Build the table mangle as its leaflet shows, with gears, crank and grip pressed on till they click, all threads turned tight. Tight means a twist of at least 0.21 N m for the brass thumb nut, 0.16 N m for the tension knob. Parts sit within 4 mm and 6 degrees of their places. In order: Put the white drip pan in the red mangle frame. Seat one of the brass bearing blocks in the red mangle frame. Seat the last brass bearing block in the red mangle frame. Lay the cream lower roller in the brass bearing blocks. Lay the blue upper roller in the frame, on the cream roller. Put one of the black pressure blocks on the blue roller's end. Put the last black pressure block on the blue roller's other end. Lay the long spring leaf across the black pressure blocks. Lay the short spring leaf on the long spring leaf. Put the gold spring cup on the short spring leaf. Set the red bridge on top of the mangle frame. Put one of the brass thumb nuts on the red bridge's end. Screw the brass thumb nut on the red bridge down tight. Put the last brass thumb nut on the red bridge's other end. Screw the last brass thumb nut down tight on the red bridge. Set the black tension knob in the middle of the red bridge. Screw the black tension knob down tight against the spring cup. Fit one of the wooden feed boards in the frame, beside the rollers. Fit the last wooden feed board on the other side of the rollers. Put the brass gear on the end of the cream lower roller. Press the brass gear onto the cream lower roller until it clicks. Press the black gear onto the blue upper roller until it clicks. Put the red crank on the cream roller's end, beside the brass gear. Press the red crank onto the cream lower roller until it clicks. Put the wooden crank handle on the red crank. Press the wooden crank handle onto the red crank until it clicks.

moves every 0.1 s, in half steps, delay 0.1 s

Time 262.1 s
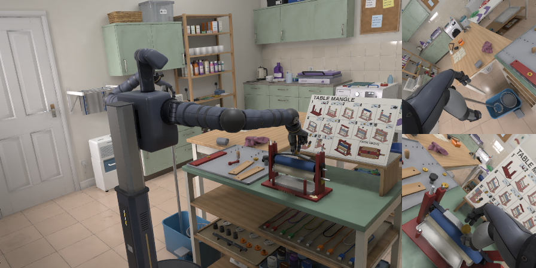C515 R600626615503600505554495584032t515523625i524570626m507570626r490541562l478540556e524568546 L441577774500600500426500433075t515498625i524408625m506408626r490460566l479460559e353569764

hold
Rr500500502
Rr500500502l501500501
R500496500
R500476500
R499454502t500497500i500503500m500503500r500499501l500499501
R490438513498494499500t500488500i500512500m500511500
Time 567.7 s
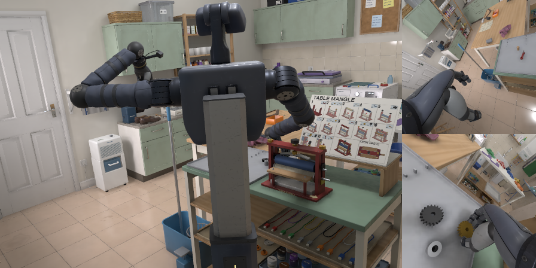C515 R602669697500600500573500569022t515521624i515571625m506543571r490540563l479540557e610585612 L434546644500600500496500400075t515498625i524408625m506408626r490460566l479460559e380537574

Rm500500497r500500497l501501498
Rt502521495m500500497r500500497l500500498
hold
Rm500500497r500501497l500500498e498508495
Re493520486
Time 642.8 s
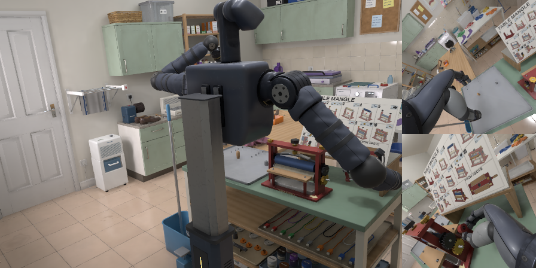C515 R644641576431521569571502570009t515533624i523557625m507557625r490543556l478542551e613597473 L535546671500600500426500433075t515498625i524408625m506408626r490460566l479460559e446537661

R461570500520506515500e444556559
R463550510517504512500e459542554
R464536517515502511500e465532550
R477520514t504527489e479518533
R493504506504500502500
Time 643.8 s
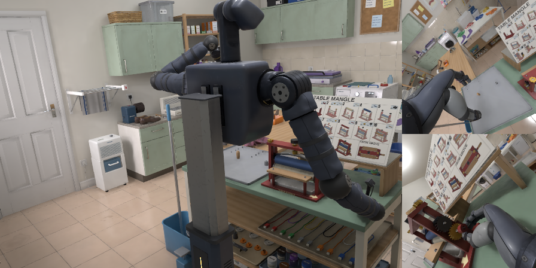C515 R634655579433500574574500567009t515533624i523557625m507557625r490543556l478542551e597612490 L535546671500600500426500433075t515498625i524408625m506408626r490460566l479460559e446537661

R497500501491502505500
R497500501489502504500
R497500503492502503500
R496498505497502503500
R493498506
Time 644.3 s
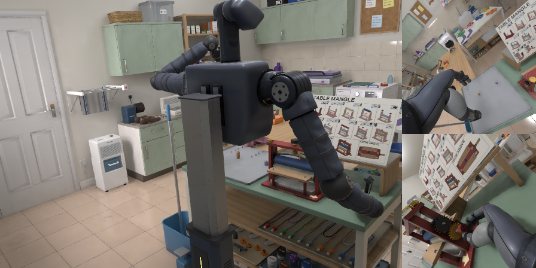C515 R634656579434503575575507566009t515533624i523557625m507557625r490543556l478542551e596612486 L535546671500600500426500433075t515498625i524408625m506408626r490460566l479460559e446537661

R492500508
R492500508
R492500508
R493500506
R496500505
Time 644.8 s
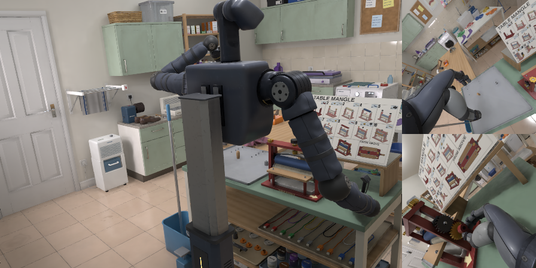C515 R632656581434502575575507566009t515533624i523557625m507557625r490543556l478542551e595612487 L535546671500600500426500433075t515498625i524408625m506408626r490460566l479460559e446537661

hold
hold
hold
R492498508499498502500
R488498512498498504500
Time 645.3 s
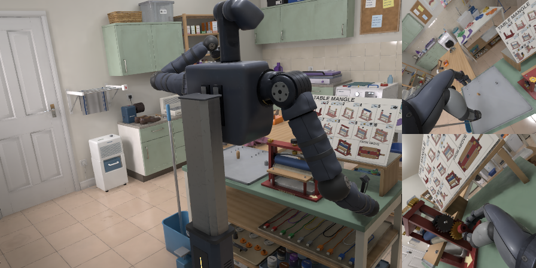C515 R631656582434502575575507566009t515533624i523557625m507557625r490543556l478542551e595612487 L535546671500600500426500433075t515498625i524408625m506408626r490460566l479460559e446537661

R491498511
hold
hold
hold
Rt503521492i499490496m499490495
Rt501507498i500496499m500497499
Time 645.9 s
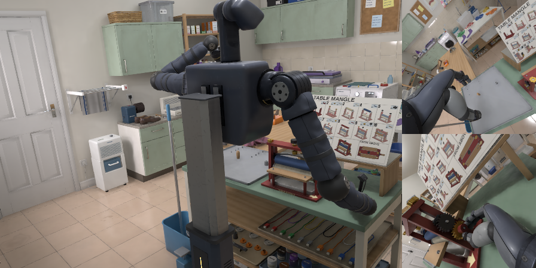C515 R630655584433502574574509567009t514533624i523557625m507557625r490543556l478542551e594613487 L535546671500600500426500433075t515498625i524408625m506408626r490460566l479460559e446537661

Rt500499500i500501500m500501500
Rt500498500i499502500m500502500
Rt501497500i499503500m500503500
Rt501496500i500504500m500504500
Rt501493500i501508500m500509500r500498503l501498502
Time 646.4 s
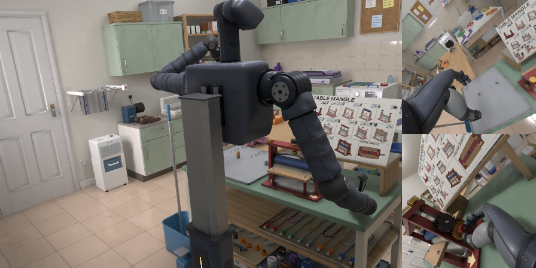C515 R630655584433502574574509567015t514530624i522560625m507559626r490543556l478542551e594613487 L535546671500600500426500433075t515498625i524408625m506408626r490460566l479460559e446537661

Rt501497500r500497504l500499502
Rr500498506l500498505
hold
Rr500500503
Rr500500502l500500502
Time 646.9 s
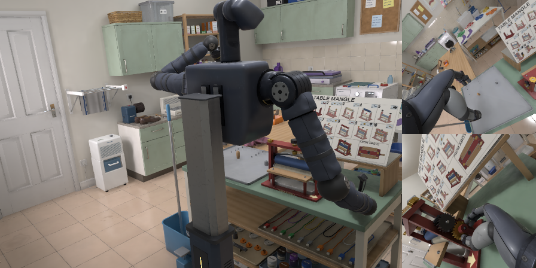C515 R630655584433502574574509567028t515525624i523568625m507568626r490540562l478540556e594613487 L535546671500600500426500433075t515498625i524408625m506408626r490460566l479460559e446537661

Rr500500502
Rr500500502l501500502
Rr500500502
R501498498
R504494491l500500501
R508488486
R512486483
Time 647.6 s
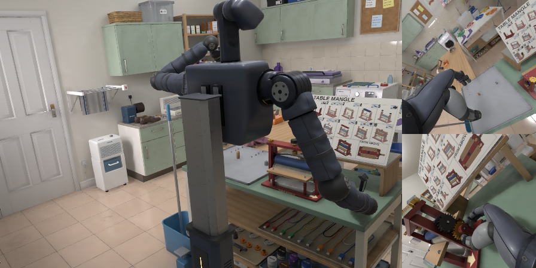C515 R630654582433502574574509567028t515525624i523568625m507568626r490540566l479539559e594612486 L535546671500600500426500433075t515498625i524408625m506408626r490460566l479460559e446537661

R511488485
R506492492
R503496497
hold
Rt500504500i500496500m500495500
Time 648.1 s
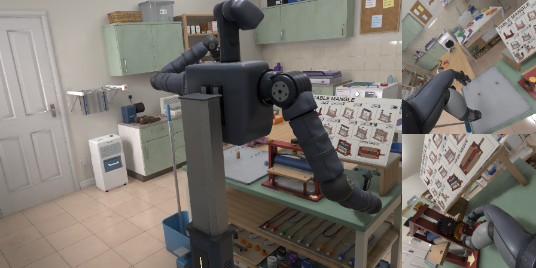C515 R632652580433502574574509567028t515525624i523568625m507568626r490540566l479539559e595611484 L535546671500600500426500433075t515498625i524408625m506408626r490460566l479460559e446537661

Rt500505500m500494500
Ri500496500m500494500
Rt500504500i500495500m500494500
Rt500504500m500494500
Ri500495500m500495500
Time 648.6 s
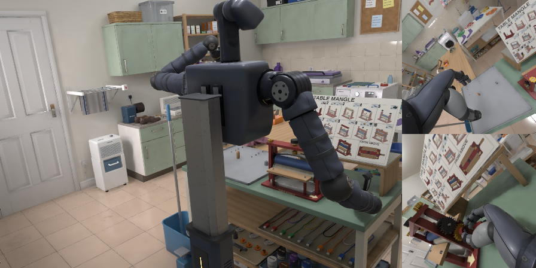C515 R632652580433502574574509567015t515531624i524562625m507560626r490540566l479539559e595611484 L535546671500600500426500433075t515498625i524408625m506408626r490460566l479460559e446537661

Rt500504500i500495500
Rt500504500
Rt500501500i500499500m500499500
Rt500504498i500498499m499497498r500500499
Rt500502500i500499500m499500500r500500501
Rt500504499i500498499m500498499r499500500
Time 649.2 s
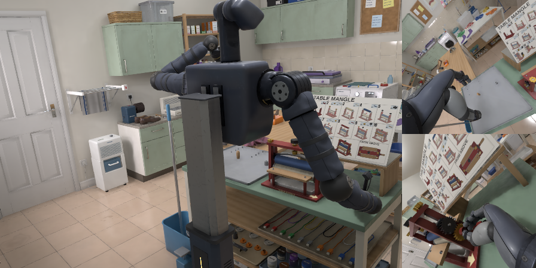C515 R632652580433502574574509567005t515536624i524556625m507555625r490540566l479539559e595611484 L535546671500600500426500433075t515498625i524408625m506408626r490460566l479460559e446537661

Rt500508498i499496499m500496499r500500497l500500498
Rt501512496i499494498m500494497r500500497l501500497
Rr500500497
Rt499495502i501503501m500504501r500500502l500500502
Rr500500502l500500502
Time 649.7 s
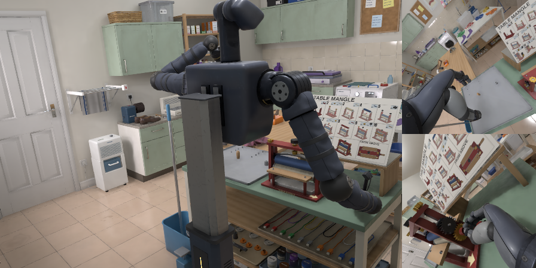C515 R632652580433502574574509567000t516544622i523553624m506552623r490540563l479539557e595611484 L535546671500600500426500433075t515498625i524408625m506408626r490460566l479460559e446537661

R497500503r500500502
R493500506r500500501l500500501
R492500509r500500501
R491500511
R487500514502498501500m500501501
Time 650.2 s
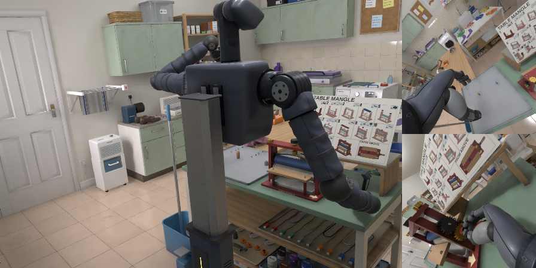C515 R632652581433502574574509566002t515538624i524556625m506555624r490540566l479539559e595612484 L535546671500600500426500433075t515498625i524408625m506408626r490460566l479460559e446537661

R484500517t501500500
R482500516m500502502
hold
hold
R482500516500498500500m501503503 L493502506
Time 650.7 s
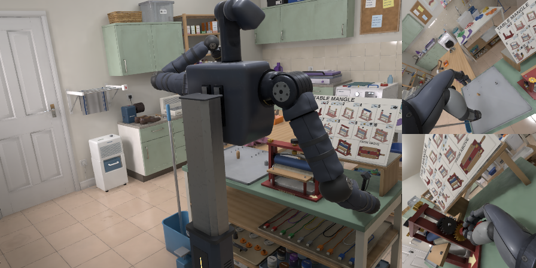C515 R632652581433501574574509566003t514537624i524556625m506554624r490540566l478539559e594612485 L536546671499600500426500433075t515498625i524408625m506408626r490460566l479460559e446537661

hold
hold
Rt501501500m500504503
R480498517 L498502506
R475498522t501502500m500505504
R474498526m500506504 L495502507
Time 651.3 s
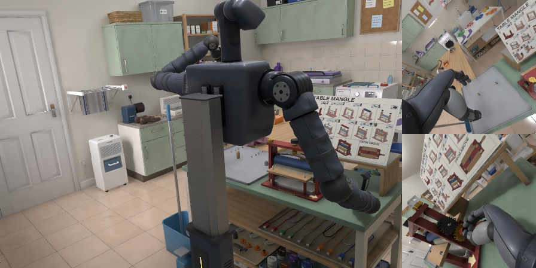C515 R632652581433502574574509567003t515537624i524556625m506554624r490540566l478539559e595612485 L535546670499600500426500433075t515498625i524408625m506408626r490460566l479460559e446537661

hold
Rm500507504
R475500524
Rt502503499m501508504
Rm501508505
Rm501509505
R479500519t502496500i500506500m500516505
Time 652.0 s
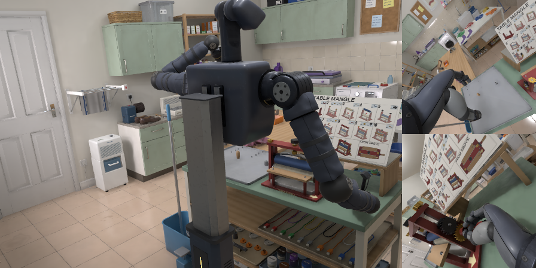C515 R632652582433502574574509566003t515537624i524556625m506554624r490540566l478539559e594612485 L536546670499600501426500433075t515498625i524408625m506408626r490460566l479460559e446537661

R486500512t502495500m500518505e503500499
R494500504t502494500m500519505
R502500496t501493500m500519505
R506500496t500497500m501518505
R506500496t499500500m500501500
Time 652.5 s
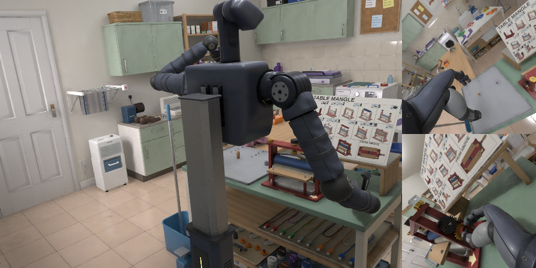C515 R631652581432502574573509567020t516531624i524562625m506571628r490540566l478539559e596612484 L534546671500600500426500433075t515498625i524408625m506408626r490460566l479460559e446537661

R504500495m500490497 L503500497
Rm500489497 L503498497
Rm500493498
Rt499500500
Lt500501500i500499500m500501500
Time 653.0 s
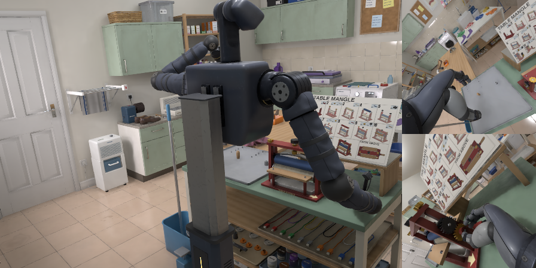C515 R632652580432501574574509567016t516532624i524562625m506563626r490540566l478539559e596611484 L535546671500600500426500433075t515498625i524408625m506408626r490460566l479460559e447537661

Lt500504500i498495500m499513497
R500500500 L498500499t500508500i495491500m499535482
Lt500511499i493489499m499542463
Lt500510498i494492498m501532455
Li498496499m501514469
